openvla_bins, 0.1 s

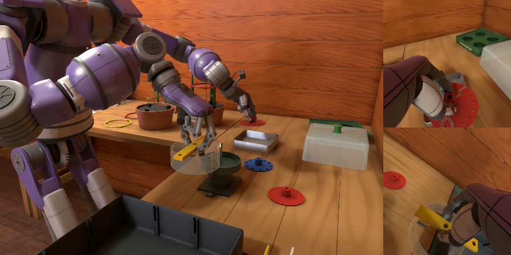R 9 35 652, 1 95 30, 89 13 -43, 17, tips 15 31 124, 24 62 125, 6 62 125, -10 43 56. L 226 -39 1104, 40 91 8, -45 27 -85, 15, tips 15 -29 124, 23 -59 126, 6 -58 125, -10 -43 56. Base. Camera 434, -1 -95 -30

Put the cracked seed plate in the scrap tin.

128 128 128 128 128 128 5 128 128 128 128 128 128 128 128 128 128 128 128 137 127 144 128 113 123 0 128 128 128 128 128 128 128 128 128 128 128 128 128 128 128
